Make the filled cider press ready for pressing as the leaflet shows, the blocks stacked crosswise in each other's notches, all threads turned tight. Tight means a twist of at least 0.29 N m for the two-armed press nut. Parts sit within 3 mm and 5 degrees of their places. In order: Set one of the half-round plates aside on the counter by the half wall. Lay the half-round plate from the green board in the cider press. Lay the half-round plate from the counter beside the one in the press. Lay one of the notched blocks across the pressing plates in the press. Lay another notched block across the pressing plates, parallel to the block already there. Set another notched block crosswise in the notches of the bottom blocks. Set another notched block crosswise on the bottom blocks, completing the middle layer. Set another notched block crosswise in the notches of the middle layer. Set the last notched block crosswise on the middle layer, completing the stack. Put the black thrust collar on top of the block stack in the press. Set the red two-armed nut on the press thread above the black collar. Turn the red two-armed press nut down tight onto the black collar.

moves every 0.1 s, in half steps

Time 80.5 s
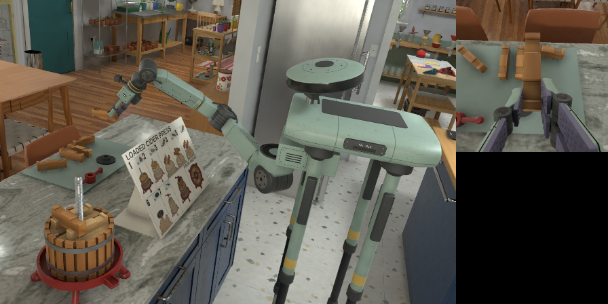C524 R403642630444581518530499596021e513638638

R529442406497498495500
R528444402
R526446401498498498500e481464467
R523450403498500498500e476466462
R522452400
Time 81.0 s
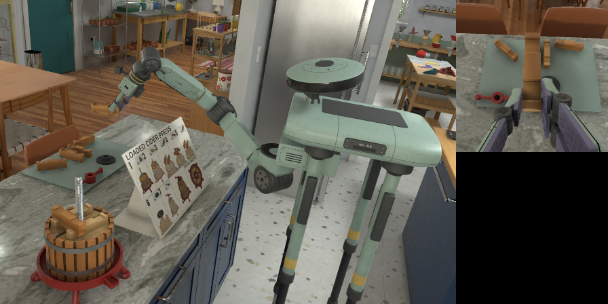C524 R410628604446583516529500596021e509628630

R520456398500502498500
R519460396
R515466393500502498500
R514472390498504500500
R510480390498504500500
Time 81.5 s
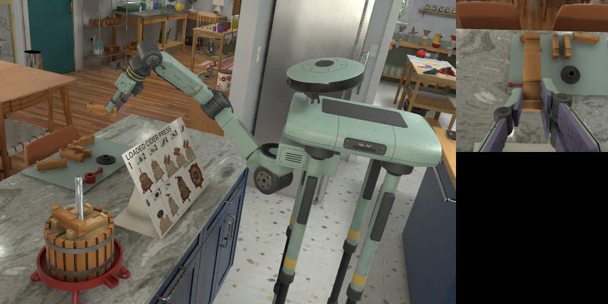C524 R415618576448584517531500595021e502617615

R506488389500504502500e468482430
R503498390500504502500
R502506390500506502500
R501512392502506502500
R502520388502506502500
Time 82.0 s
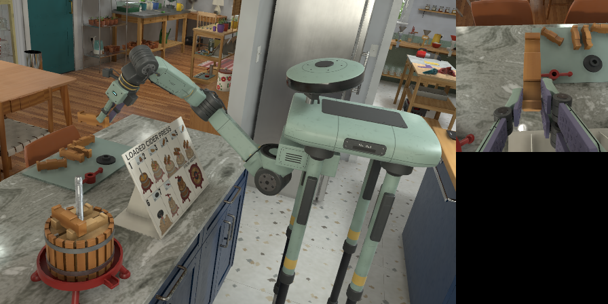C524 R416617546448583520536500593021e495613596

R502528388502506502500
R503530392499508504500
R509534395499508504500
R512536396501508504500
R520536398501508504500
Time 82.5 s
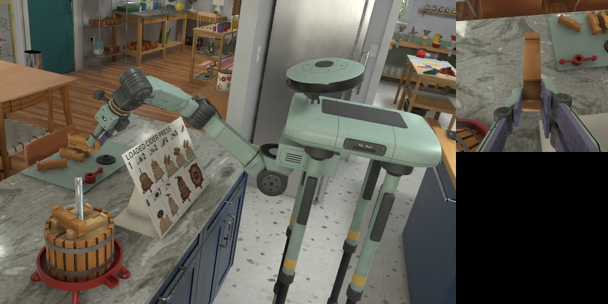C524 R418626517448582525543500590021e489614574

R526534399500508502500e487518419
R535534397500508502500
R539532398502508502500
R545526399502508502500
R545520397500508502500
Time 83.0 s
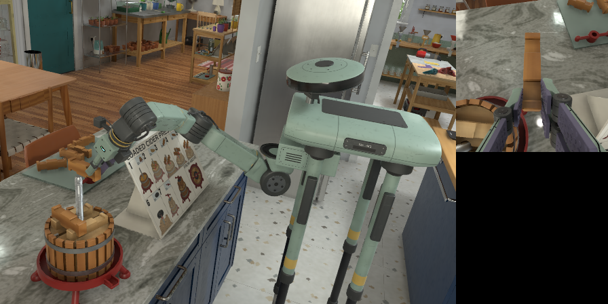C524 R427635490449580530550500586021e489618550

R543512399500508502500
R543508397500508502500e544506385
R537506406502506502500e555508389
R532506419500504502500e555512399
R523512442e538514430
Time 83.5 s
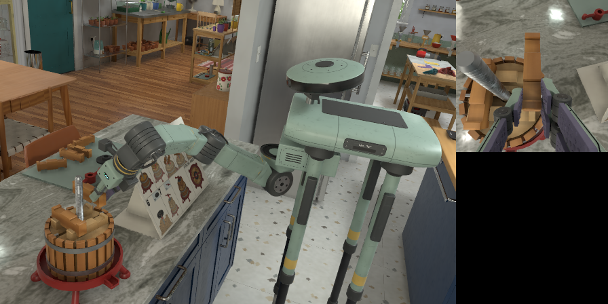C524 R438638464451580534556500583021e501621521

R512516464500500502500e519512461
R504512482
hold
hold
hold
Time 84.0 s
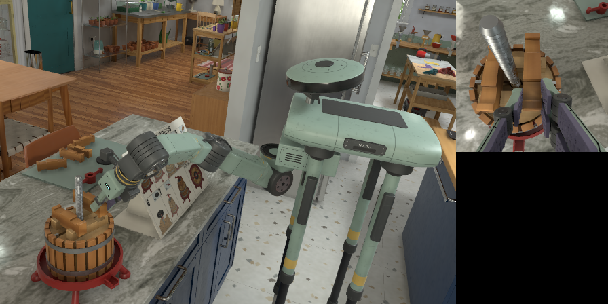C524 R440640459450580534556500583021e504623516

hold
R502510500500502500500
R503520503
R502524502
R502522500500500498500
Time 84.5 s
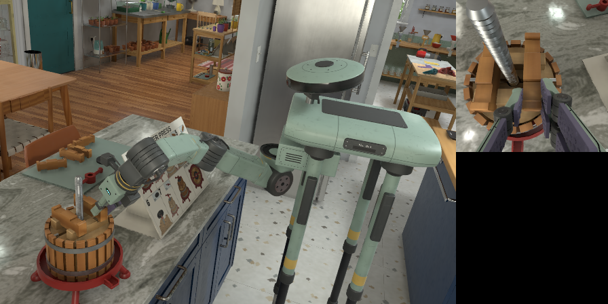C524 R440644459450580534557500582021e501624518

R502518500
R500516498
hold
hold
R500502500500500500510
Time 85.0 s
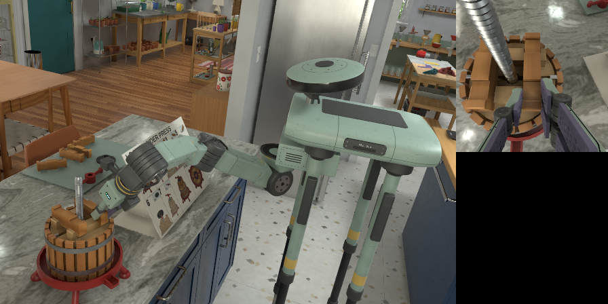C524 R440646459451580534557500582021e500625519

hold
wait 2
R500500500
hold
hold
R507480495
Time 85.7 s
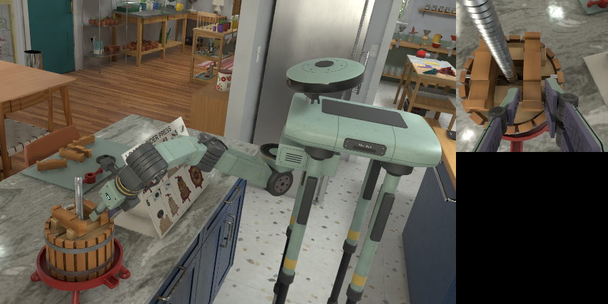C524 R440646459451580534557500582031e500625519

R517460489
R524454485
R525464481500498500500
R531492470500492500500e521490486
R539518461500488500500e502494500
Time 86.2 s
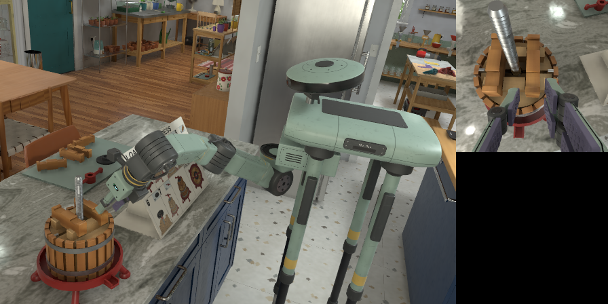C524 R446638454450580533555500584032e508622513

R545538463500486500500
R545546471498486500500
R537544492498488498500
R525532516500490498500
R512516548500488498500
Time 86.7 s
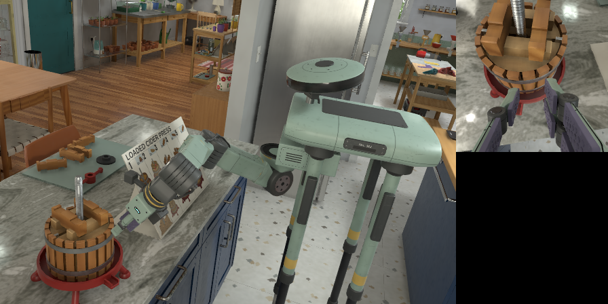C524 R457648450446580527545500589031e501622521

R502502574498486498500
R494484595498484498500
R485472605500480498507
R481464606501482496500
R477458606501484496500e486482620
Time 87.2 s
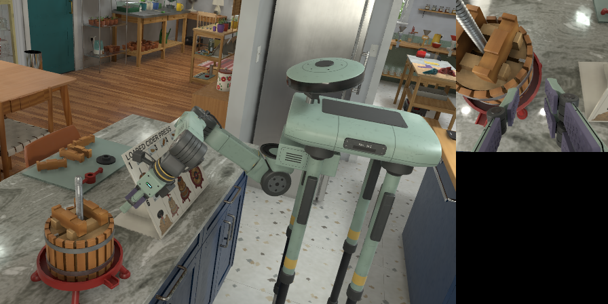C524 R455644474443580517529500596035e491614552

R475454603501484496500e492492611
R474456599501486496500e500494602
R472454600500490498500e507494598
R472452600500494498500e511496590
R472456600501496496500
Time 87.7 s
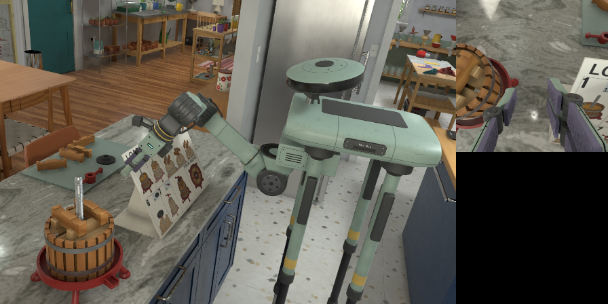C524 R448632501443582510518501598038e491612580

R470458602501498496500
R468460601501500496500
R467462603501502496500
R467466603501506496500
R465472603501508496500e518508551
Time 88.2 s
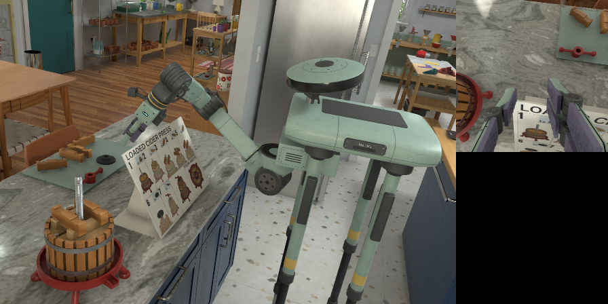C524 R440622529446584510518500598039e497612599

R463480603499510496500e514512548
R463486604498512498500e517510545
R463492604500514498500e517510543
R460496606500514498500
R459500604500514498500
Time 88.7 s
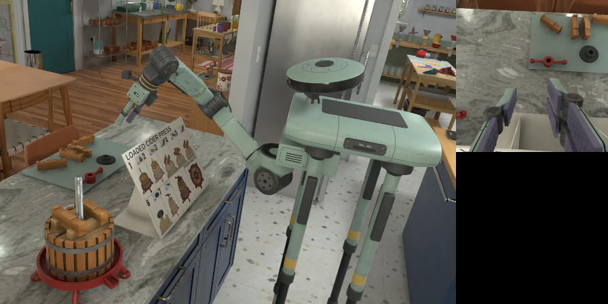C524 R429618557450585514528501596038e501616611

R465502597500514498500
R473502578500512498500
R479502561
R489500532502504500500
hold
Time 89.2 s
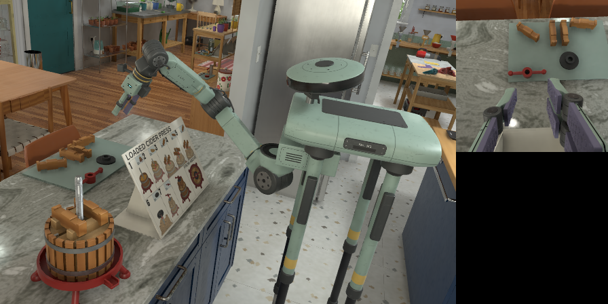C524 R422619576453586518536500593039e504617617

hold
hold
hold
B500496500
R500500500 B501489500
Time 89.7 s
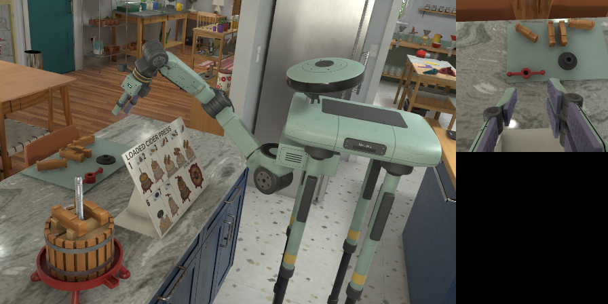C524 R423619576453586519537499593038e504617617

B502480500
B503472500
B504466500
B504464500
B504463500
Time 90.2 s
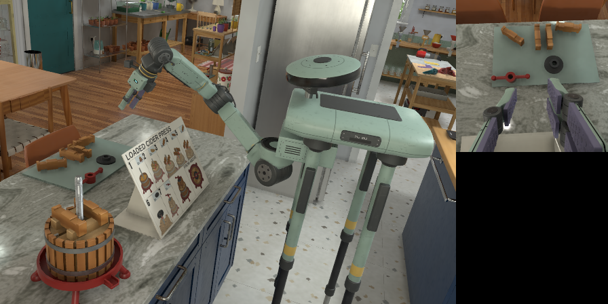C524 R424619593453586519537500593038e506617632

B504463500
B504466500
B503470500
B502476500
B502484500
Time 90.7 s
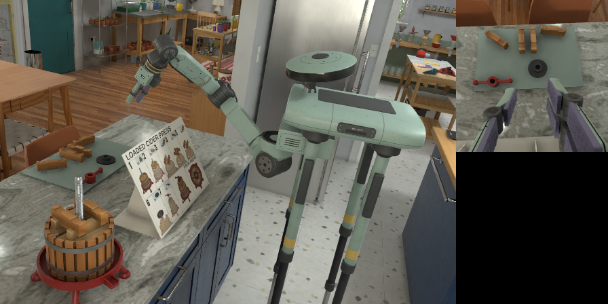C524 R426619610453586519537500593039e508617650

B501493500
hold
hold
hold
hold
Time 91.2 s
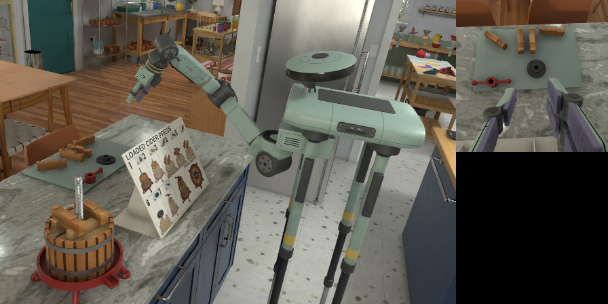C524 R426619610453586519537500593038e508617651

hold
hold
R484506507
R464516515
R444532523502498502500
R430546528501498504500
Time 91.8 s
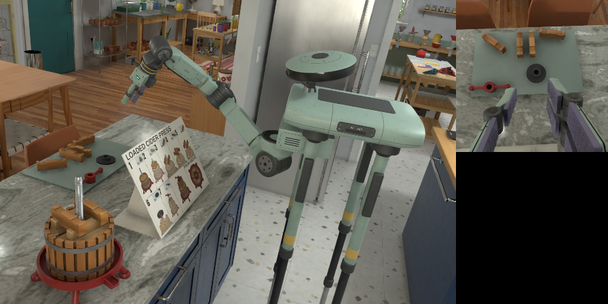C524 R420622613452586519536499593038e506619651

R425556533501498504500
R425562533501498506500
R426568531503498507500
R430570530503498507500
R433574526503496507500
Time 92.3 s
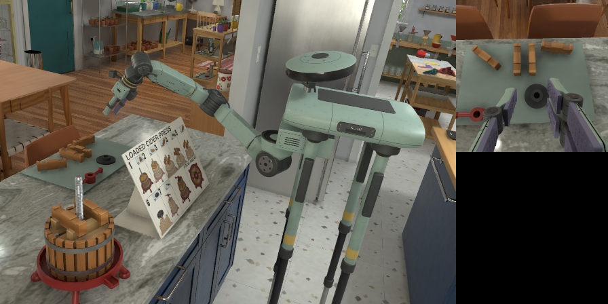C524 R400639621449584520535499594038e500629651

R435576527501496506500
R437576527501498506500
R439578526503498507500
R442584524503498507500
R446584521501498506500
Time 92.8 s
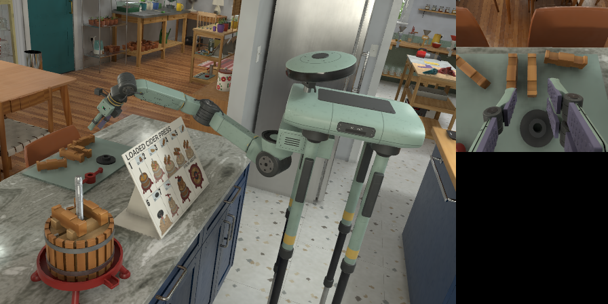C524 R383661628445581520533499594038e495641651

R457576517
R468570514e490544500
R480556508e492538500
R491542504
R498520502
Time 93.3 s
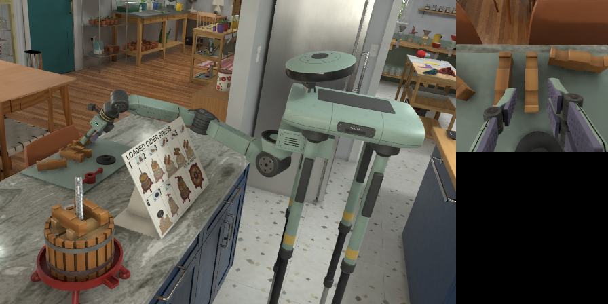C524 R375677631443580519532500595038e492651651

hold
hold
hold
R500514498500500498500
R500528498499500496500
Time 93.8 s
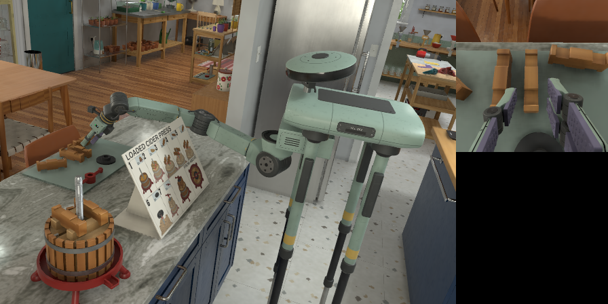C524 R375680631444580519532500595038e492651651

R500542498
R500544500
R500538500
R500528500
R500514500
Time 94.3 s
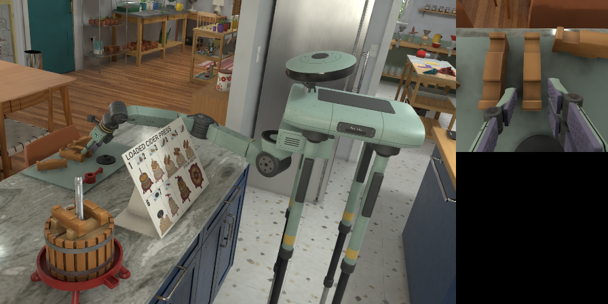C524 R375689631445581519532500595039e492656652

R500504500
hold
R500500500500500500462
hold
hold
hold
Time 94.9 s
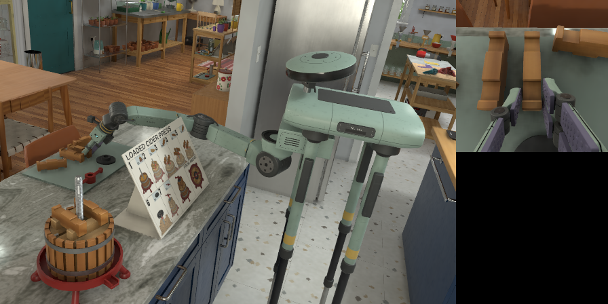C524 R375690631445581519532500595023e492656652

hold
hold
hold
hold
hold
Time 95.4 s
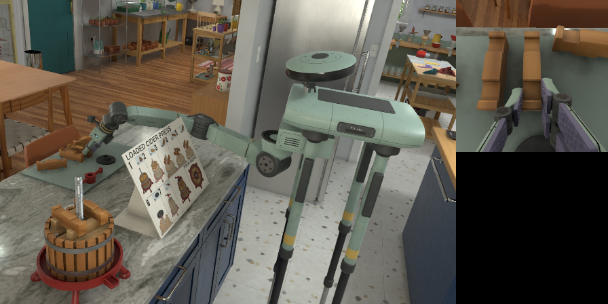C524 R375690631445581519532500595021e492656652

hold
R500476500
R500452498
R503432495500498500500
R508428492500496500500
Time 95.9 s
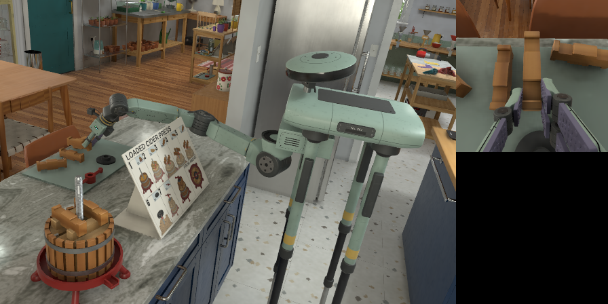C524 R376679631444581518531500595021e492652651

R519416480500490500500
R530410466500486500500
R536408455500484498500
R540406449500480498500
R540408447498478498500
